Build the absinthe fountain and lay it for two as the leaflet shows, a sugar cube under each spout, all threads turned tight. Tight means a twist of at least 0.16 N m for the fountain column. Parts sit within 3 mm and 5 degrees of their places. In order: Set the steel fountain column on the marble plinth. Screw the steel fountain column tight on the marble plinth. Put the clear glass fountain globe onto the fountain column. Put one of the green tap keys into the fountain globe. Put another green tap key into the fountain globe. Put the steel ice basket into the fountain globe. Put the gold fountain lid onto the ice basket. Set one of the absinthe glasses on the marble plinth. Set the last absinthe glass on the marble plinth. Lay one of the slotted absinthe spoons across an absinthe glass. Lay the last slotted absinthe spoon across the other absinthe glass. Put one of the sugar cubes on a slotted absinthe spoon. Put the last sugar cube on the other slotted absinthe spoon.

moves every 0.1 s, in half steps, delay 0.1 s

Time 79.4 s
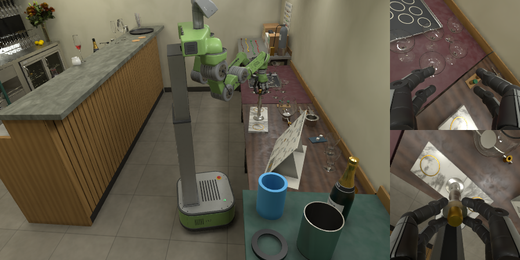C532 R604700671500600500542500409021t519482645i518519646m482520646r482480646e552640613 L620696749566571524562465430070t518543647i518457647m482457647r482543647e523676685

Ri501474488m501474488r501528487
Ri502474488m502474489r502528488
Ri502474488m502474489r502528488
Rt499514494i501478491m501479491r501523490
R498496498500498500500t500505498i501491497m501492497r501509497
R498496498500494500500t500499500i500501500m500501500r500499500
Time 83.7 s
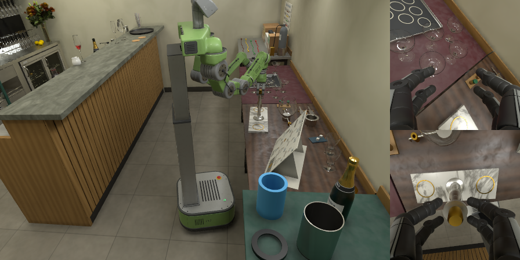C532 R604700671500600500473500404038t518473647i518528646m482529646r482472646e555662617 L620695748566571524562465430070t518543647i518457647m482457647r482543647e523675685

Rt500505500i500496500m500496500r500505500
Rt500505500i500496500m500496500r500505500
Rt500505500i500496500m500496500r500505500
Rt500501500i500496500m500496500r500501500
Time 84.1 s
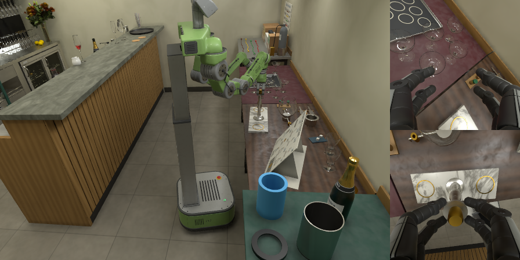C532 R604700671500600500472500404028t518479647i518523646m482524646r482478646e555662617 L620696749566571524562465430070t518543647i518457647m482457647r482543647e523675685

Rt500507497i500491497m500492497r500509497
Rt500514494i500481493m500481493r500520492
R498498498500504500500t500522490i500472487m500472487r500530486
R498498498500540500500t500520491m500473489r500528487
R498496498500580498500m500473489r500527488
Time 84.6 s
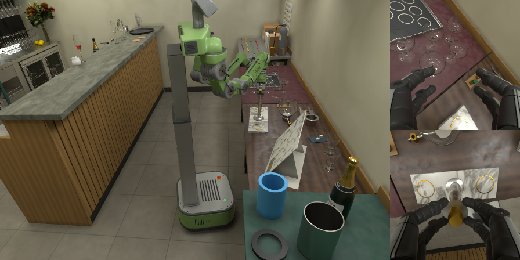C532 R604700671500600500468500405021t519483646i518520646m482521645r482481646e555662617 L620696749566571524562465430070t518543647i518457647m482457647r482543647e523675685

R496496497500602498500
R496496497502608500500t499517493
R498496498502608500500
R498496498500608500500
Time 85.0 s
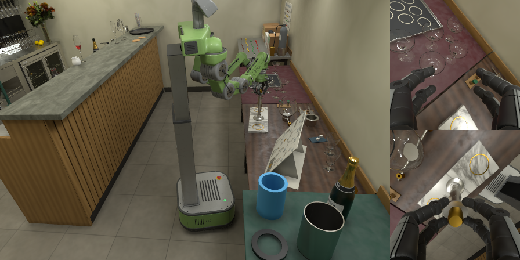C532 R604700671500600500412500452020t519483645i518520645m482521645r482481646e554659616 L620696748566571524562465430070t518543647i518457647m482457647r482543647e523675685

R498496500500608500500
R498496500500608500500
R498496500500606500500
R498496500500606500500
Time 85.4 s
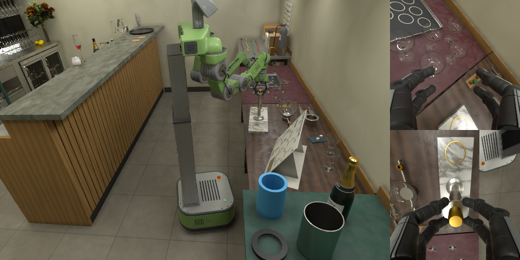C532 R604700671500600500405500530020t519483646i518520645m482521645r482481646e554655615 L620695748567571524562465430070t518543647i518457647m482457647r482543647e523675685

R500496500500608500500
R500496500500608500500
R500496500500608498500
R500496500502608498500
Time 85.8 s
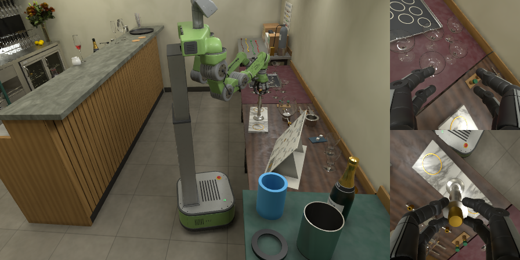C532 R604700671500600499455500589020t519483646i518520645m482521645r482481646e553650614 L620695748567571524562465430070t518543647i518457647m482457647r482543647e523675685

R500496498502608500500
R502496498502608500500
R502496498500608500500e502490502
R500496498500608500500e502500502
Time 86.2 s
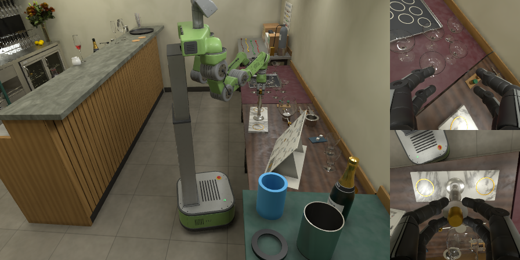C532 R604700671500600500532500595020t519483646i518520645m482521645r482481646e552646614 L620695749567571524562465430070t518543647i518457647m482457647r482543647e523675685

R502496498500608500500e500502502
R502496498502608500500e502498500
R501496496502608498500e502500500
R501498496500608498500e502498500
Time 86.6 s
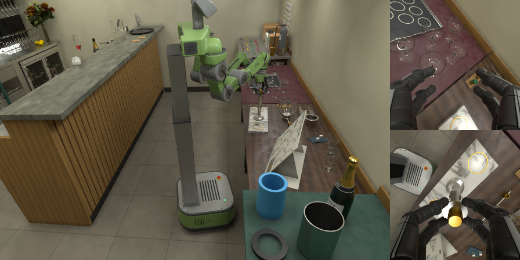C532 R604700671500600500590500543020t519483646i518519645m482520645r482480646e552646614 L620695749567571524562465430070t518543647i518457647m482457647r482543647e523676685

R501496496500608500500i501474488m501474488r501528487e502500502
R501496496500608500500i501474488m501474488r501527487e504500503
R501496496500608500500i501474488m501474488r501527487e502500500
R499496496500608498500i501474489m501474489r501528488e500500500
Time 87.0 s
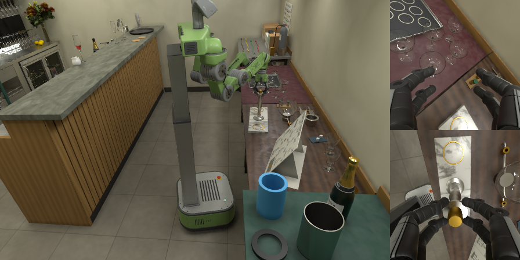C532 R604700671500600500594500465020t519483646i518519645m482521645r482480646e552646614 L620696749566571524562465430070t518543647i518457647m482457647r482543647e523676685

R499496496500608498500i501474489m501474489r501528488e500500500
R499496496500602500500i501474488m501474488r501528487
R499496496500566500500i501474488m501474488r501528487
R499496496500526498500i501474488m501474488r501528487
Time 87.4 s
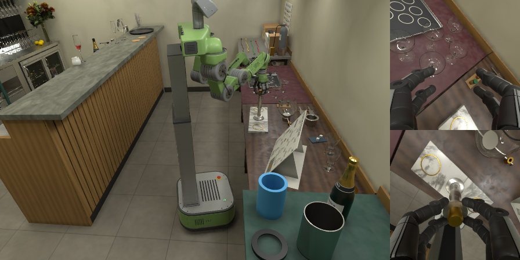C532 R604700671500600500544500410020t519483646i518519645m482521645r482480646e552645614 L620696749566571524562465430070t518543647i518457647m482457647r482543647e523675685

Ri501474488m501474488r501528487
R498496498500500500500i501474488m501474488r501528487
Ri502474488m502474488r502528487
Ri502474488m502474488r502528487
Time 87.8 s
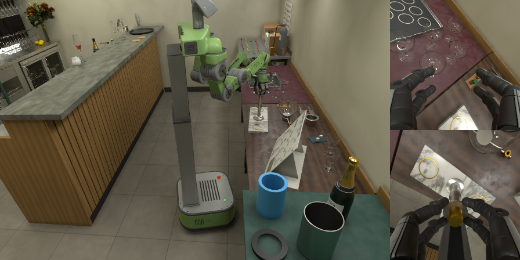C532 R604700671500600500539500408020t519483646i518519645m482521645r482480646e552644613 L620696749566571524562465430070t518543647i518457647m482457647r482543647e523675685

Ri502474488m502474488r502528487
Ri502474488m502474488r502528487
Rt499510496i501485495m501485495r501516494
R499496496500496500500t500501500i500498500m500498500r500502500
R499496496500492500500t500499500i500501500m500501500r500499500
R498498498500492498500t500499500i500501500m500501500r500499500
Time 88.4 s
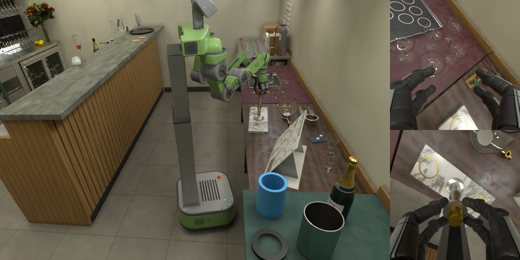C532 R604700671500600500541500409023t520481646i518520646m482521646r482479647e552644614 L620696749566571524562465430070t518543647i518457647m482457647r482543647e523675685

R498498498500472498500t500499499i500502499m500502499r500499499
R496498497500432500500t500498500m500502500r500499500
R497500495500402500500t499491500i500508500m500508500r500494500e504522503 Le502498502
R499500496500392500500t499489500m500509501r500493500
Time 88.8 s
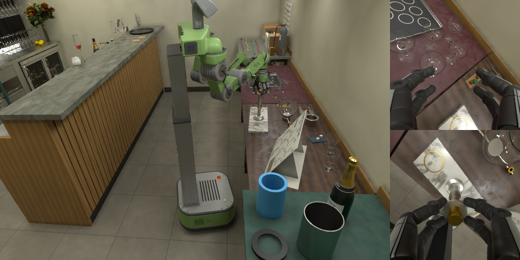C532 R604700671500600500570500428028t520479646i518523646m482524646r482476646e552645614 L620695748566571524562465430070t518543647i518457647m482457647r482543647e523675685

R498500498500392500500t499492500i500505501m500505501r500495500
R498496498500390500500t500498500m500501500
R496498497500390500500i500501500m500499500
R498498498500392500500
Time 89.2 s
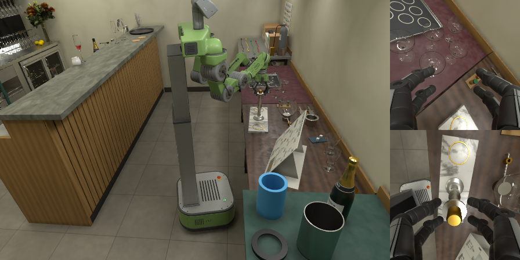C532 R604700671500600500600500501043t519470646i518529646m482530646r482471646e553650614 L620696748566571524562465430070t518543647i518457647m482457647r482543647e523675685

R498500498500390500500
R498500498500390500500
R498498498500390500500
R498498498500392500500
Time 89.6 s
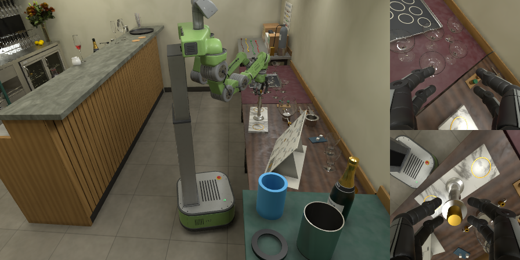C532 R604700671500600500568500574043t519470646i518530646m482530646r482471646e553653614 L620696748566571524562465430070t518543647i518457647m482457647r482543647e523675685

R498498498500392498500
R498498498500390498500
R496498497500390500500
R498498498500392500500
